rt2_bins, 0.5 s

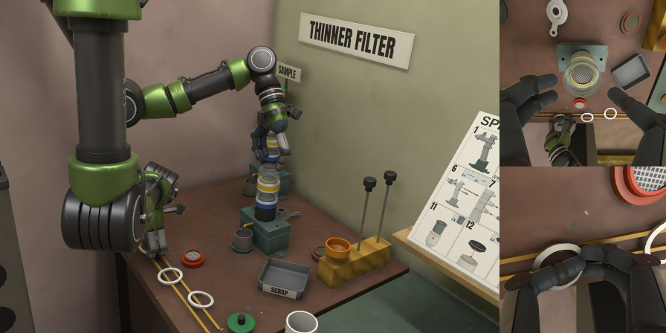R 241 49 9, -1 -7 -100, -9 -99 7, 0, tips 0 -6 128, 12 7 130, -12 6 131. L 526 -31 238, 0 0 -100, -8 -100 0, 61, tips 0 40 139, 12 -38 140, -12 -39 140. Base. Camera -112 -847 695, 52 74 -42, 83 -56 5

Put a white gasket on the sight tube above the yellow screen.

0 128 128 134 128 128 128 255 128 126 129 128 128 128 128 128 128 128 128 128 128 128 128 131 128 128 128 128 128 128 128 128 128 128 128 128
